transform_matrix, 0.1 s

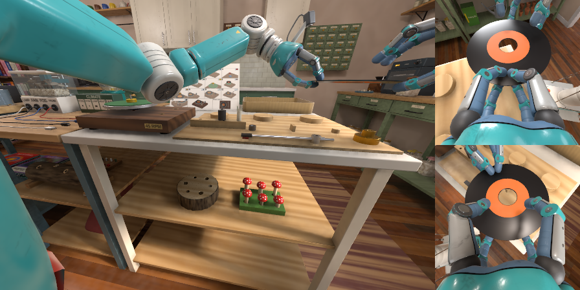R 611 -1 176, 22 72 -66, 54 -65 -53, 76, tips 0 -45 123, 44 0 123, 0 45 123, -45 0 123. L 617 129 163, 15 -83 -54, -64 -50 59, 7, tips 0 9 122, 11 0 123, 0 -12 123, -11 0 123. Base. Head 40 23. Camera 147 60 155, 70 59 -39, 65 -76 0
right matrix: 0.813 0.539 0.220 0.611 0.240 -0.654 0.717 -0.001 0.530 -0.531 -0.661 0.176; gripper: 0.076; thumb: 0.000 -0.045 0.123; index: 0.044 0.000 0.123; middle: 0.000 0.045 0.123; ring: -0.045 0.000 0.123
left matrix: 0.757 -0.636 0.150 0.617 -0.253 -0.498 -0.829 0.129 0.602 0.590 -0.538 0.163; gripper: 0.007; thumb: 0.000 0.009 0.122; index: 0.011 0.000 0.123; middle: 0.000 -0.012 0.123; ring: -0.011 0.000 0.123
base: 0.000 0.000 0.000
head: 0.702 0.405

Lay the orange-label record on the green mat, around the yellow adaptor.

right matrix: 0.814 0.540 0.214 0.614 0.244 -0.652 0.718 0.000 0.528 -0.533 -0.662 0.174; gripper: 0.074; index: 0.045 0.000 0.123; middle: 0.000 0.043 0.122
left matrix: 0.759 -0.634 0.148 0.619 -0.256 -0.500 -0.828 0.130 0.599 0.590 -0.541 0.161; gripper: 0.000; thumb: 0.000 0.008 0.121; index: 0.004 -0.001 0.120; middle: 0.000 -0.004 0.119; ring: -0.004 -0.001 0.119
base: 0.000 0.000 0.002
head: 0.700 0.405
